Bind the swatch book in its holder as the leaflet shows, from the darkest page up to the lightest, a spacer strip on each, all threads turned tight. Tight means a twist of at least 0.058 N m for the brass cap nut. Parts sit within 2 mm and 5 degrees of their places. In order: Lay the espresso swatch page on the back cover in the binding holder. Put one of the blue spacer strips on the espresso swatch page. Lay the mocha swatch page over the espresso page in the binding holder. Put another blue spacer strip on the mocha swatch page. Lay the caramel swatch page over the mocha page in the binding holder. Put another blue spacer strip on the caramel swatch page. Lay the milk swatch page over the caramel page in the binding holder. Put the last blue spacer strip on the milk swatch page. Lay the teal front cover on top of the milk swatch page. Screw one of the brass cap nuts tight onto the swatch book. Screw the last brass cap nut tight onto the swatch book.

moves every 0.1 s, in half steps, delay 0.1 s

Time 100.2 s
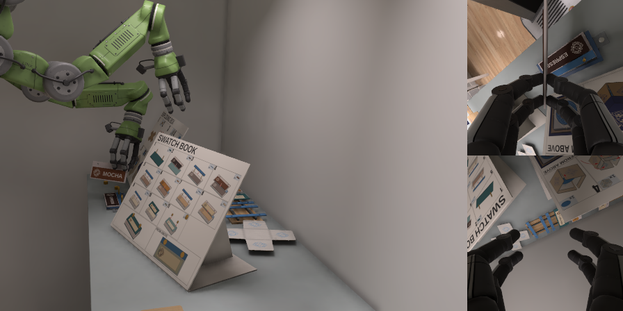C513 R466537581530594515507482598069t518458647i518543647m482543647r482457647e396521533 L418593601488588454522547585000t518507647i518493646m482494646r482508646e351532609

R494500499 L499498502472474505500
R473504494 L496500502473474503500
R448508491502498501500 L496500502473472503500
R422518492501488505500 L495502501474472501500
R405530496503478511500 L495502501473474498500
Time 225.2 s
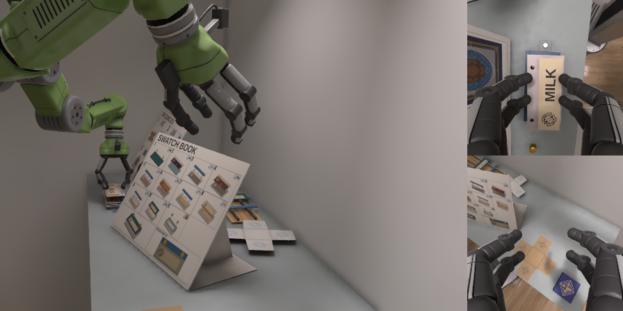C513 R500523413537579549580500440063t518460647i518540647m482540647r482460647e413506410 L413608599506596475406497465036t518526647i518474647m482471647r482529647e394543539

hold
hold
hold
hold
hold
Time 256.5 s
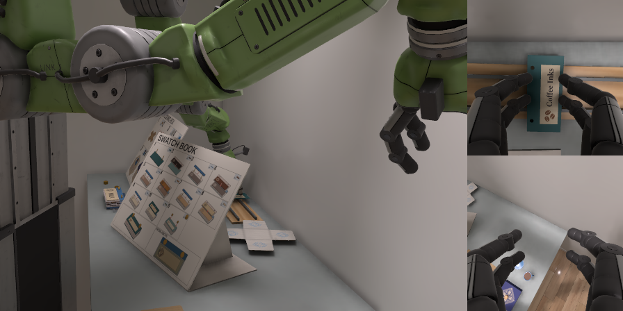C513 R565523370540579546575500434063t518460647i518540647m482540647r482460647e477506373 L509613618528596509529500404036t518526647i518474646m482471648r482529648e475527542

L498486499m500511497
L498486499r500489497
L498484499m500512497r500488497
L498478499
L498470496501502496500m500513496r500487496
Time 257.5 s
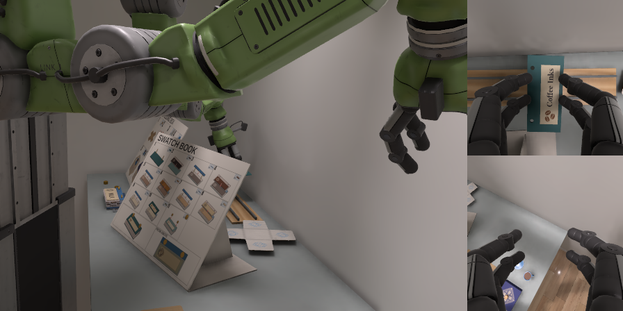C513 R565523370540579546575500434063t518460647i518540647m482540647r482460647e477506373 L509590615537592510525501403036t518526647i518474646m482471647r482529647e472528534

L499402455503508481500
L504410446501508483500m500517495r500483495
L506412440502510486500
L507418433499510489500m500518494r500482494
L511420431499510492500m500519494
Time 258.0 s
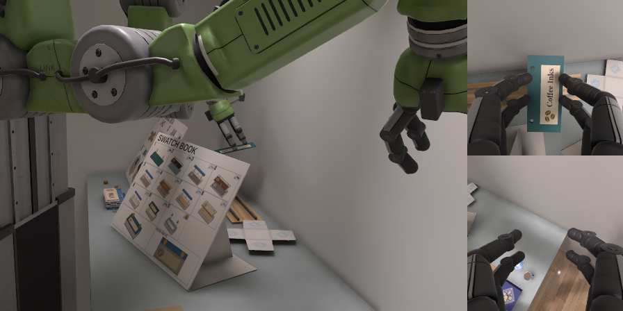C513 R565523370540579546575500434063t518460647i518540647m482540647r482460647e477506373 L511563600551586509517501401036t518526647i518474646m482471647r482529647e468527519

L515420429498510496500r500481494
L518420432497510497500m500520494r500480494
L519416437497510500500e505474478
L516416443499508502500m500521493r500479494
L512426455497504503500e508474491
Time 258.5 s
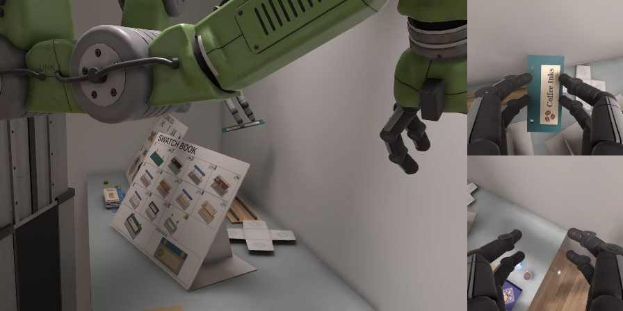C513 R565523370540579546575500434063t518460647i518540647m482540647r482460647e477506373 L516542582552585506509501400036t518526647i518474646m482471647r482529647e468521510

L508440465m500522493r500478493e508480499
L504466483r500477493
L501488493m500523492
Lr500476492
Lm500524492
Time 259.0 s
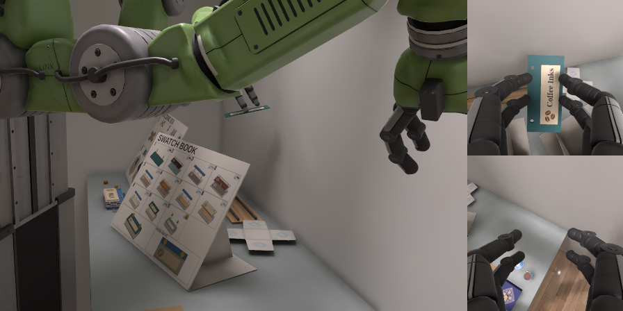C513 R565523370540579546575500434063t518460647i518540647m482540647r482460647e477506373 L517534578552586505509500400036t518526647i518474646m482471647r482529647e469518510

Lm500525492r500475492
Lm500525491
Lm500526491r500474491
Lr500473491
Lm500527491
Lm500527490
Lm500528490r500472490
Lr500471490
Lm500529490 B498501501
Lm500529489r500470489 B493503502
Lm500530489 B484506505
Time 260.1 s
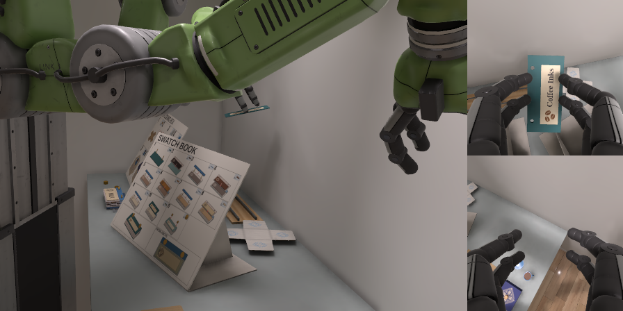C513 R565524370540579546576500434063t518460647i518540647m482540647r482460647e477506373 L517534578551586504509500400036t518526647i518474646m482471647r482529647e468518510

Lr500469489 B475510508
Lm500531488 B467513511
L488500505r500468488 B460516513
Lm500532488 B453518515
Lr500467487 B448520517
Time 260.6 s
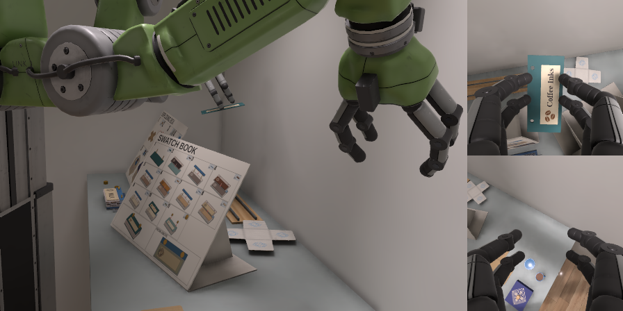C513 R551523384538579548578500437063t518460647i518540647m482540647r482460647e465506382 L496534589551586506512500401036t518526647i518474646m482471647r482529647e452518519

Lm500533487 B443521518
Lr500466487 B439523520
B436524521
Lm500534486r500465486 B435525522
Lm500535486 B435525521
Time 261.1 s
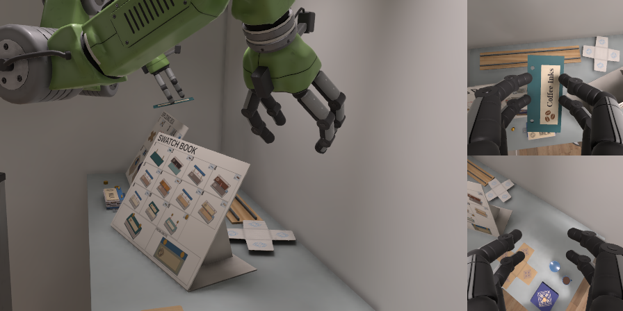C513 R522524412534579551583500444063t518460647i518540647m482540647r482460647e434506404 L450534612551586510520500402036t518526647i518474646m482471647r482529647e409518539

Lr500464485 B435525521
Lm500536485 B437524520
Lr500463485 B440522520
B444521518
Lm500537484r500462484 B449520517
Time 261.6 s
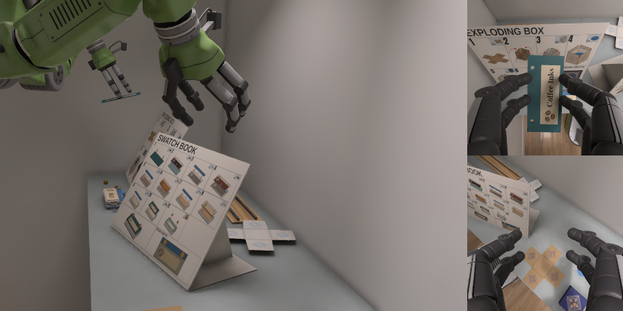C513 R495523434531579553586500450063t518460647i518540647m482540647r482460647e411506418 L409534628550585514527500404036t518526647i518474646m482471647r482529647e378518551

B455518515
Lm500538483r500461483 B462514513
B469512510
Lm500539483 B477509507
B485506505
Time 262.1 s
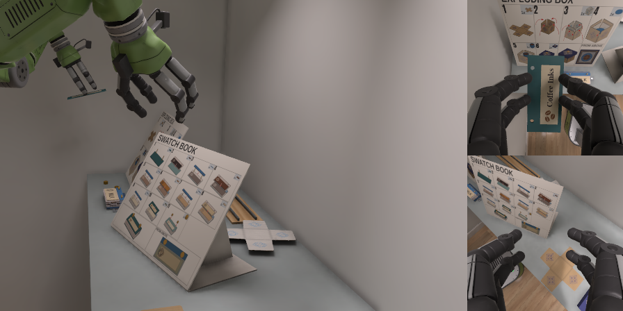C513 R473523448528579554589500454063t518460647i518540647m482540647r482460647e389506429 L378534638550585516532500405036t518526647i518474646m482471647r482529647e348518561

hold
hold
hold
hold
hold
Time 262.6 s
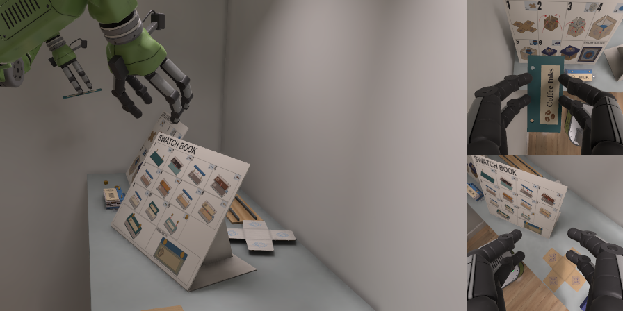C513 R473524448528579554589500454063t518460647i518540647m482540647r482460647e387506430 L377534638549586517532500405036t518526647i518474646m482471647r482529647e346518561

hold
hold
hold
hold
hold
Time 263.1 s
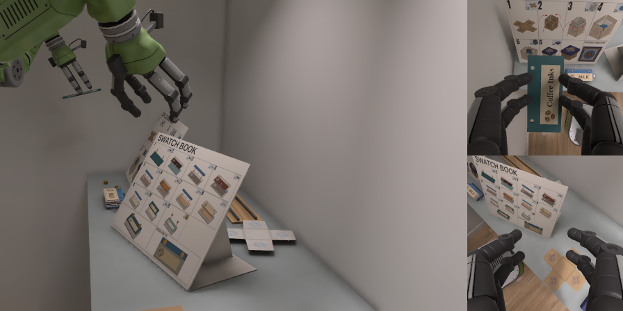C513 R473523449528579554589500454063t518460647i518540647m482540647r482460647e387506430 L376534639549586517532500405036t518526647i518474646m482471647r482529647e346518561

L515510489500510500500
L529524482500520503500
L539536472499528506500
L545540463499534506500
L547544456499538506500
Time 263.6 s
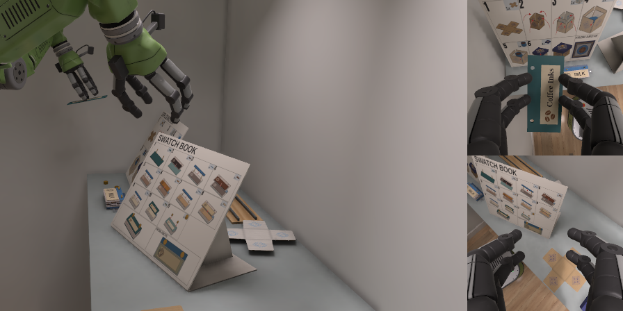C513 R473523449528579554589500454063t518460647i518540647m482540647r482460647e387506430 L384540634549587508517500401036t518526647i518474646m482471647r482529647e347519560

L545544453499538506500
L540544453501538504500
L536546451501538504500
L533546454501538504500
L530546453501538504500
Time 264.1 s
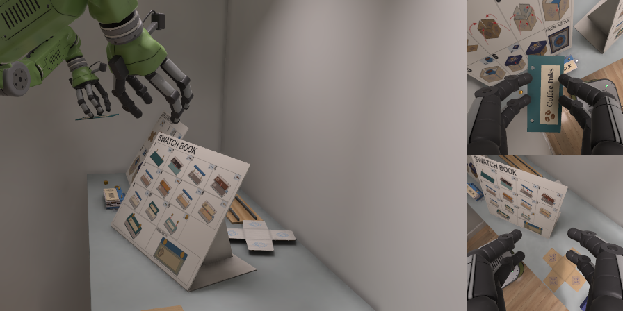C513 R473524449528579554589500454063t518460647i518540647m482540647r482460647e387506430 L395553621544590492481500402036t518526647i518474646m482471647r482529647e350523557

L529548454501538504500
L527550456502538506500
L524552455502538506500
L523554456504538505500
L519556461504536505500
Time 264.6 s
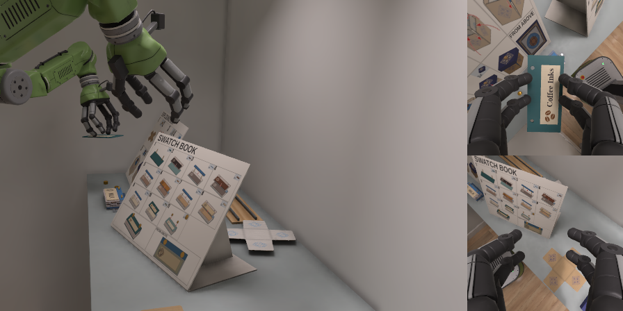C513 R473523449528579554589500454063t518460647i518540647m482540647r482460647e387506430 L403567609534592479448500415036t518526647i518474646m482471647r482529647e353528554

L517558463502536503500
L515560467504536502500
L512562469505538504500
L510566473505538504500
L508568480505538504500
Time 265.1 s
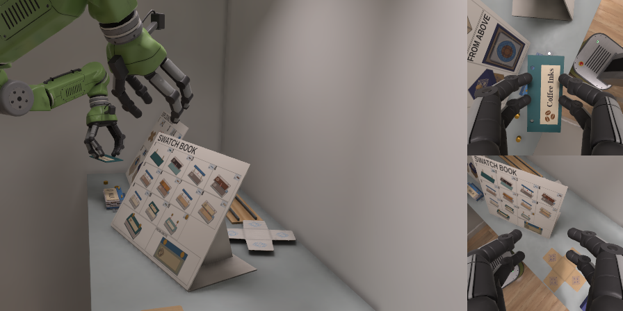C513 R473523449528579554589500454063t518460647i518540647m482540647r482460647e387506430 L407583600521594473422500438036t518526647i518474646m482471647r482529647e355535551

L505570484507536503500
L503568488506534501500
L500562493504528502500
L499552498503518500500
L499530498503508500500
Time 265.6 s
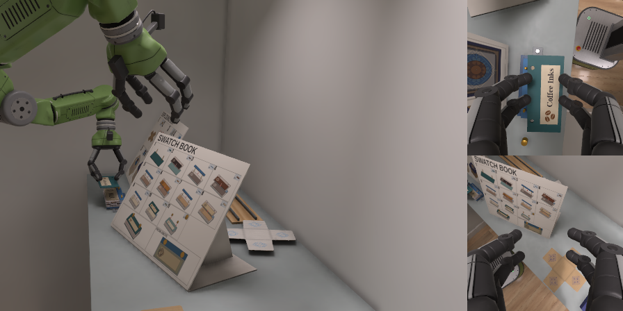C513 R473523449528579554589500454063t518460647i518540647m482540647r482460647e387506430 L408602596510595471407499464036t518526647i518474646m482471647r482529647e357542551

L499508498
L499498498502500499500
hold
L497498500
hold
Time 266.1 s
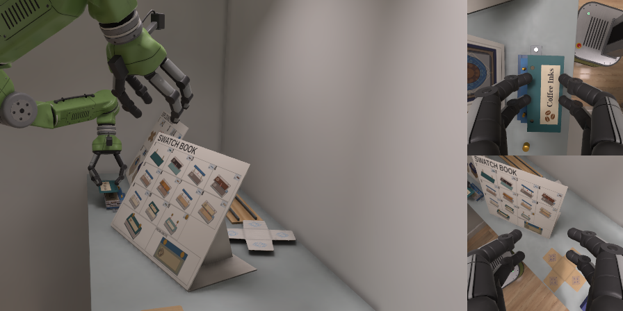C513 R473523448528579554589500454063t518460647i518540647m482540647r482460647e387506430 L408604596510596472406500466036t518526647i518474646m482471647r482529647e357543551

hold
hold
hold
L498498501
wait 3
L515504507
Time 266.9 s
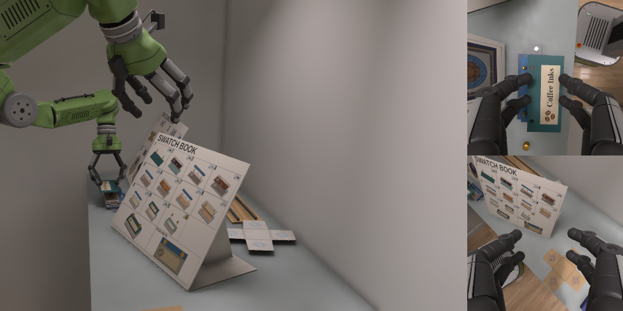C513 R473523449528579554589500454063t518460647i518540647m482540647r482460647e387506430 L408604597510596472406500466036t518526647i518474646m482471647r482529647e357543552

L528512512
L521516509
L508516504
L500514500503498500500
L499510498
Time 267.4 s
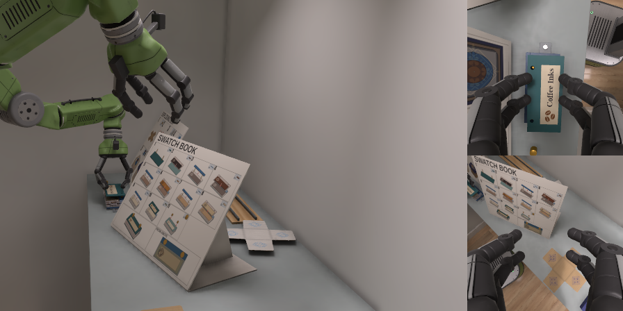C513 R473524449528579554589500454063t518460647i518540647m482540647r482460647e387506430 L413608599510596472406500466036t518526647i518474646m482471647r482529647e360543555

hold
hold
L498502501
hold
hold
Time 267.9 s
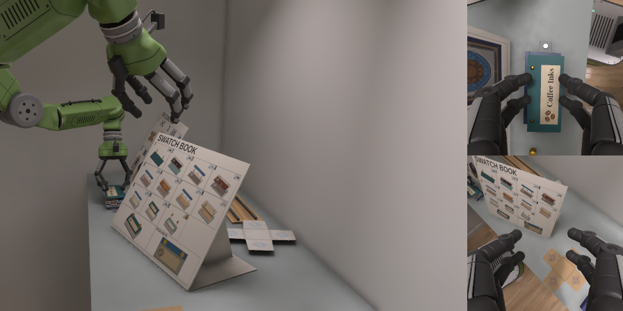C513 R473524449528579554589500454063t518460647i518540647m482540647r482460647e387506430 L413609599510596473406500466036t518526647i518474646m482471647r482529647e360544554

hold
hold
L497502500
L499506498t500504500i500496500m500536484r500464484
Lt500509500i500491500m500530487r500469487
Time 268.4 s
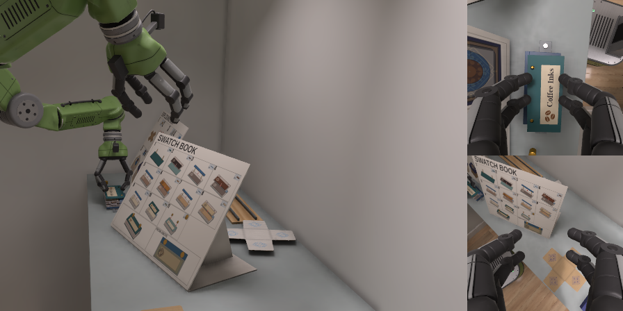C513 R473523448528579554589500454063t518460647i518540647m482540647r482460647e387506430 L413610599510596473406500465036t518526647i518474646m482471647r482529647e360544554

Lt500513500i500487500m500525489r500475489
Li500489500m500523490r500477490
Lm500521491r500479491
Lm500519492r500480492
Lm500517493r500482493
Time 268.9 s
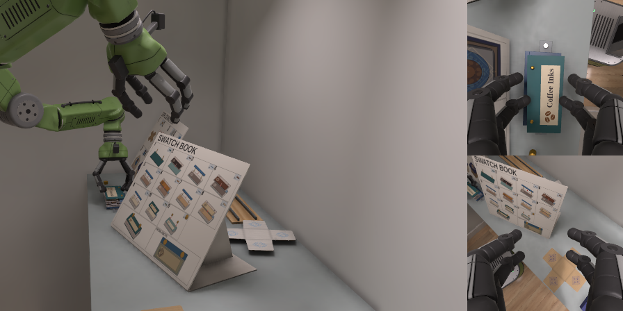C513 R473523449528579554589500454063t518460647i518540647m482540647r482460647e387506430 L413610598510596473406500465063t518540647i518460646m482470645r482529645e360544554

Lm500516494r500484494
Lm500514495r500486495
Lm500513496r500488496
Lm500511497r500490497
Lm500509498r500492498
Lm500507499r500493499
Lm500505499r500495499
Lm500503500r500497500
Lm500501500r500499500
Lm500499501r500502501
Lm500497501r500504501
Lm500493501r500507501
Lm500492501r500508501
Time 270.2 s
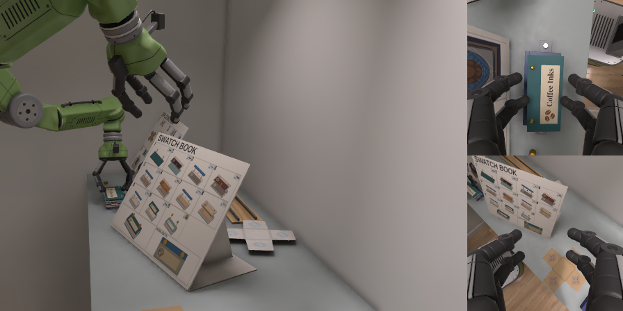C513 R473523449528579554589500454063t518460647i518540647m482540647r482460647e387506430 L413610599510596473406500465063t518540647i518460646m482467646r482533646e360544554

Lm500493501r500507501
hold
hold
hold
L497494500
L493490497
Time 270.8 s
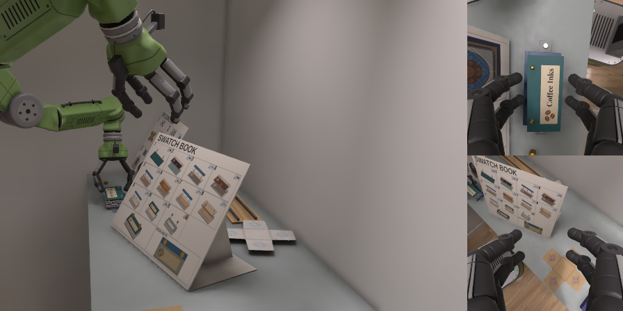C513 R473523449528579554589500454063t518460647i518540647m482540647r482460647e387506430 L413610599510596473406500465063t518540647i518460646m482461647r482540647e360544554

L488490494
L483492490
L483498490
L487502492
L492504496
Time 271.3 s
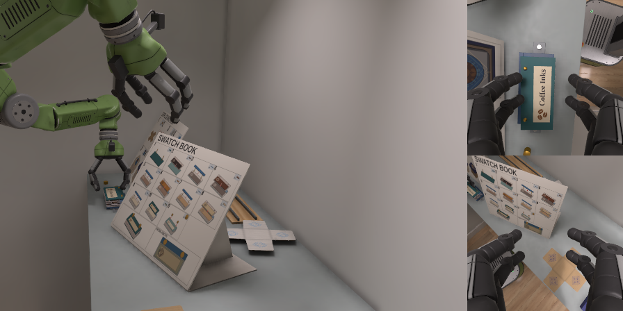C513 R473523448528579554589500454063t518460647i518540647m482540647r482460647e387506430 L410609597510596473406500465064t518540647i518460646m482461647r482540647e358544552

L496504498
L497504500
L497504500
L499504498
L498504497
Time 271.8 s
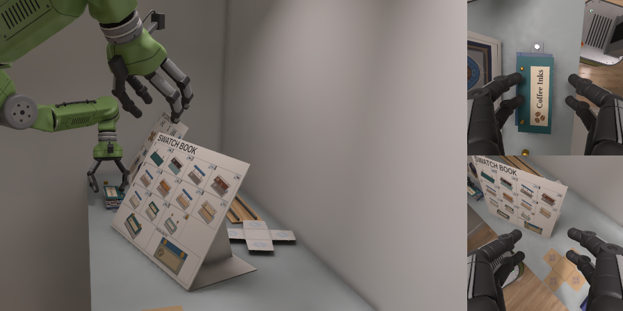C513 R473524449528579554589500454063t518460647i518540647m482540647r482460647e387506430 L409610597510596473406500465064t518540647i518460646m482460647r482540647e357544551

hold
hold
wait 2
L497470500
L498440501e500492500
L500426500e502490503
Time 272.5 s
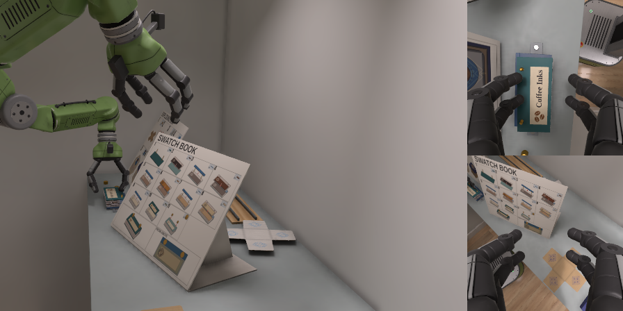C513 R473524449528579554589500454063t518460647i518540647m482540647r482460647e387506430 L409608596510596473406500466064t518540647i518460646m482460647r482540647e357544551

L499434498
L498458501
hold
hold
L500498500
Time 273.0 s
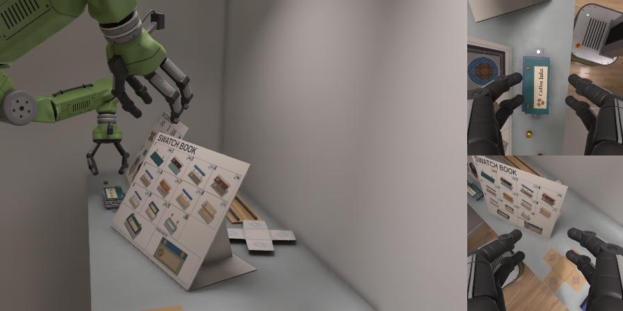C513 R473523448528579554589500454063t518460647i518540647m482540647r482460647e387506430 L409595596510596474406500465064t518540647i518460646m482460647r482540647e357542551

hold
Lt500505501i500495501m500495501r500505501
Lt500516503i500484503m500484502r500516502
Lt500527501i500473501m500473501r500527501
Lt500525500i500472499m500472499r500528499
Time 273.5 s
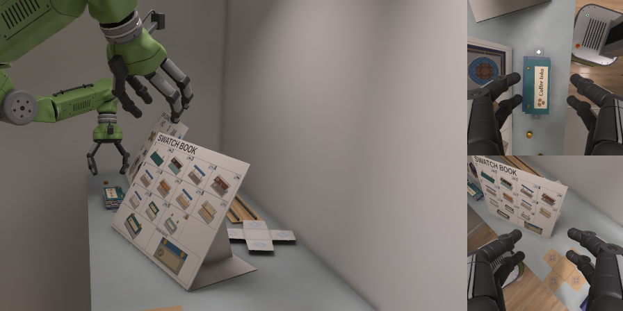C513 R473523449528579554589500454063t518460647i518540647m482540647r482460647e387506430 L409595597510596473406500465075t518546648i518454648m482455648r482545648e357541552

Lt500518497r500519497
Lt500509498i500491498m500491498r500509498
hold
hold
L494506522504486502500t500494500i500502500m500502500r500497500
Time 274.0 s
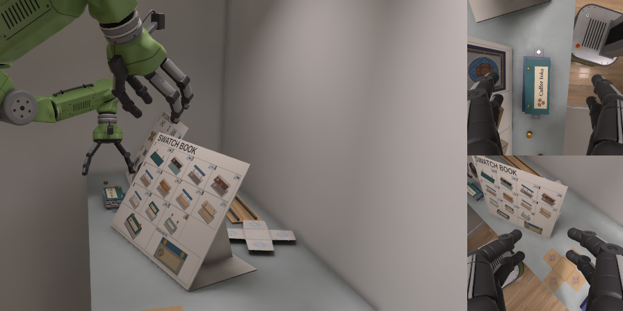C513 R473523449528579554589500454063t518460647i518540647m482540647r482460647e387506430 L409595597510596473406500465126t518574647i518426647m482427647r482574647e357541552

L489510545507472503500t500487500i500508500m500508500r500491500
L483510569511458505500t500488500i500512500m500511500r500488500
L481506586513450508500t500491499i500511499m500510499r500489499
L478504592513446511500t500494499i500510499m500510499r500489499
L479504594513444511500t500496500i500511500m500511500r500489500
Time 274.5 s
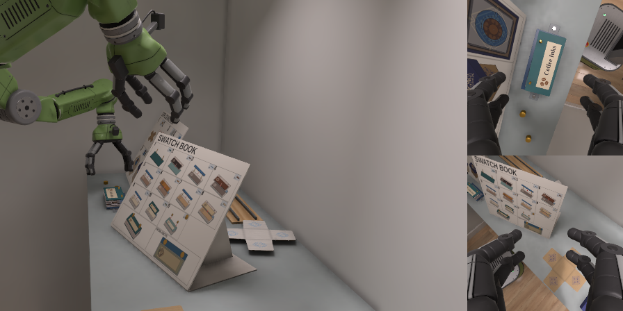C513 R473523448528579554589500454063t518460647i518540647m482540647r482460647e387506430 L406598611512598483420499440106t518560647i518438647m482438647r482561647e358541556

L480514591514444512500t500496500i500512500m500512500r500488500
L481530586512444513500t500495501i500513500m500512500r500487498
L484554563511444515500t500493500i500512495m500512496r500488494
L489572543508446514500t500492500i500512490m500512491r500487488
L495572521505460511500t500491499i500513485m500513485r500488486
